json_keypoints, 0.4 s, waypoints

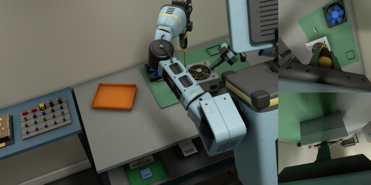R 553 21 113, 3 80 -60, -100 3 0, 0. L 613 152 269, 0 -1 -100, 82 -57 0, 31. Base. Camera -572 575 1235, 69 -10 -71, -26 -96 -13
{"right": {"points": [549.6, -75.4, 184.2, 562.7, 20.7, 112.7, 542.7, 21.3, 112.7]}, "left": {"points": [613.1, 153.2, 388.7, 633.5, 137.7, 268.8, 592.0, 166.8, 268.7]}, "base": [0.0, 0.0, 0.000]}

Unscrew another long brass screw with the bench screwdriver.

{"right": {"points": [550.2, -74.7, 178.3, 562.6, 20.2, 105.2, 542.3, 20.8, 105.4]}, "left": {"points": [616.7, 150.2, 388.8, 616.4, 139.1, 268.9, 616.1, 159.1, 268.7]}, "base": [-0.4, 0.3, 0.000]}
